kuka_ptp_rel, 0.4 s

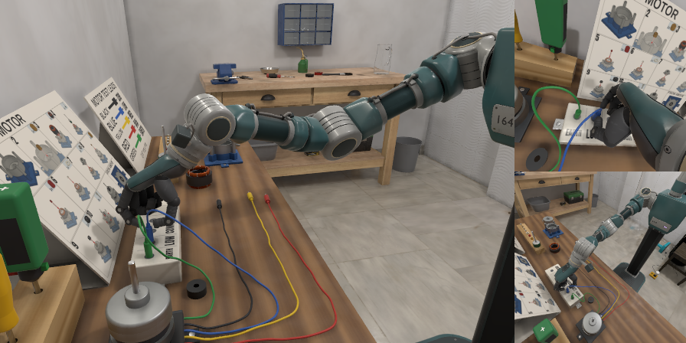R joints 61 10 -30 54 17 -70 48, 788 -115 892, 12 23 -97, 91 -41 1, 9, tips 18 30 106, 18 64 108, 7 44 71, -10 40 62, -22 39 56. Torso joints 646. Base. Camera 773 449 1222, -29 -88 -38, -95 32 -1

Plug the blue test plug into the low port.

PTP_REL {A1 4.64, A2 -2.97, A3 -3.44, A4 -7.07, A5 -3.40, A6 -3.58, A7 -1.48}
GRIP(8.6)
SET_middle({middle_x 0.0, middle_y -0.8, middle_z 1.8})
SET_ring({ring_x 0.0, ring_y -0.5, ring_z 1.2})
SET_little({little_x 0.5, little_y -0.8, little_z 3.5})
